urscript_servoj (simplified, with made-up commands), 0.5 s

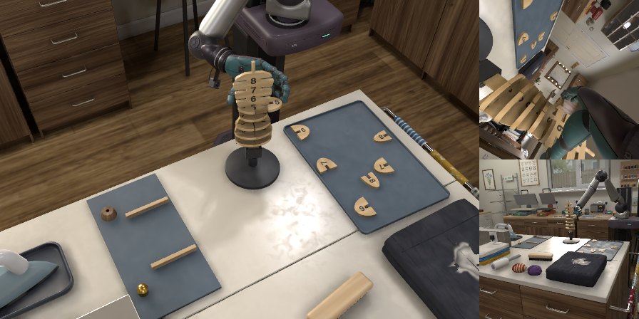R joints 44 37 -29 111 -76 -99 -54, 448 -336 1120, 94 -35 1, 35 94 -4, 96, tips 15 -21 119, 21 111 121, 4 113 122, -13 114 118, -28 111 97. Torso joints 713. Base. Camera 1223 -823 1950, -57 32 -75, 48 88 1
servoj([0.7661, 0.6401, -0.5044, 1.9294, -1.3243, -1.7265, -0.9386])
rq_move(0)
set_thumb([0.015, -0.021, 0.119])
set_index([0.021, 0.111, 0.121])
set_middle([0.004, 0.113, 0.122])
set_ring([-0.013, 0.114, 0.118])
set_little([-0.028, 0.111, 0.097])
set_torso([0.713])
set_base([0.000, 0.000, 0.0000])

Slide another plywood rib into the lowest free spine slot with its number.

servoj([0.7358, 0.6335, -0.5048, 1.9109, -1.3193, -1.6773, -0.9276])
set_thumb([0.015, -0.013, 0.121])
set_index([0.021, 0.107, 0.123])
set_middle([0.004, 0.109, 0.123])
set_ring([-0.013, 0.110, 0.120])
set_little([-0.028, 0.109, 0.100])
